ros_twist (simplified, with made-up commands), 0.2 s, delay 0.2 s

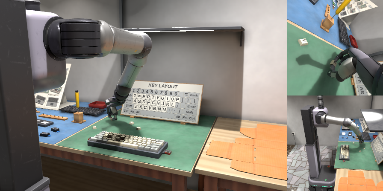R 541 38 21, 1 0 -100, 52 85 0, 6, tips 14 25 91, 15 51 92, 5 36 57, -9 34 50. Base. Camera -497 -587 421, 89 39 -22, 40 -92 -1

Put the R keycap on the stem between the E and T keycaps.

twist: {linear: {x: -0.209, y: -0.204, z: 0.040}, angular: {x: -0.03, y: 0.01, z: -1.36}}
gripper: {position: 0.000}
thumb: {thumb_x: 0.000, thumb_y: 0.000, thumb_z: 0.000}
index: {index_x: 0.000, index_y: 0.000, index_z: 0.000}
middle: {middle_x: 0.000, middle_y: 0.000, middle_z: 0.000}
ring: {ring_x: 0.000, ring_y: 0.000, ring_z: 0.000}
cmd_vel: {linear: {x: 0.000, y: 0.000}, angular: {z: 0.00}}
